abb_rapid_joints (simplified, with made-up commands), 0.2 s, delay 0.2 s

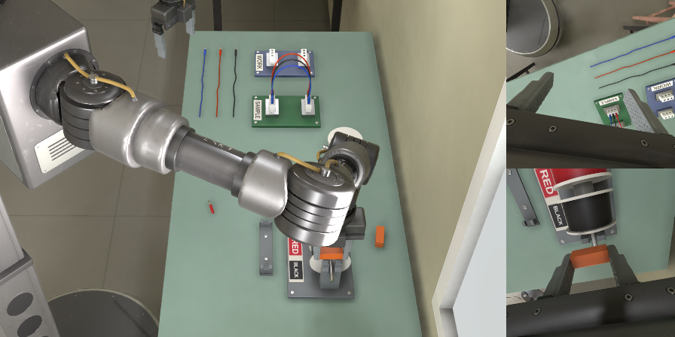R joints 82 74 -110 103 -63 -8 -110, 384 -523 139, -1 1 -100, 73 -68 -1, 47. L joints 98 15 -112 96 -69 6 93, 523 123 242, 0 0 -100, 98 21 0, 100. Torso joints 856. Base. Camera -338 -1051 1358, 47 49 -74, 72 -69 0
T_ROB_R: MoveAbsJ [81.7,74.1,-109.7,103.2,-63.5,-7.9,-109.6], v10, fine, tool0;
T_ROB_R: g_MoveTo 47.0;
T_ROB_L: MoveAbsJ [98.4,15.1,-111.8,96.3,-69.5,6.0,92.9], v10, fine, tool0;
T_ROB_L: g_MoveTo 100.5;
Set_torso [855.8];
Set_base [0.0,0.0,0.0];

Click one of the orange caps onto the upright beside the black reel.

T_ROB_R: MoveAbsJ [79.0,72.2,-110.1,100.3,-60.4,-8.6,-109.6], v60, fine, tool0;
T_ROB_R: g_MoveTo 37.5;
T_ROB_L: MoveAbsJ [98.4,15.2,-111.8,96.3,-69.5,6.0,92.8], v10, fine, tool0;
Set_base [-0.1,0.0,0.0];
